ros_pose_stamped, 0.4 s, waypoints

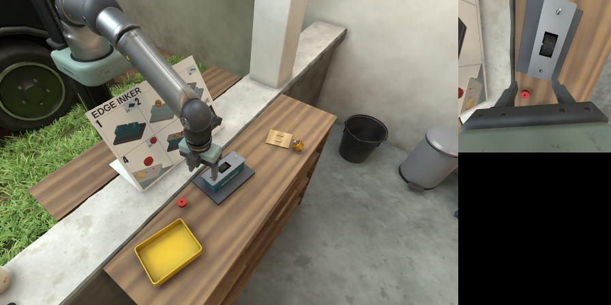R 732 -130 103, 0 0 -100, 98 19 0, 70. Base. Camera 1079 -460 732, -40 53 -75, 80 60 0
pose: {position: {x: 0.7318, y: -0.1300, z: 0.1031}, orientation: {x: 0.635, y: 0.773, z: 0.002, w: 0.001}}
gripper: {position: 0.0698}
base: {forward: 0.0000, left: 0.0000, turn_left: 0.000}

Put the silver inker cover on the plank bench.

pose: {position: {x: 0.7520, y: -0.0527, z: 0.1000}, orientation: {x: 0.753, y: 0.657, z: 0.000, w: 0.001}}
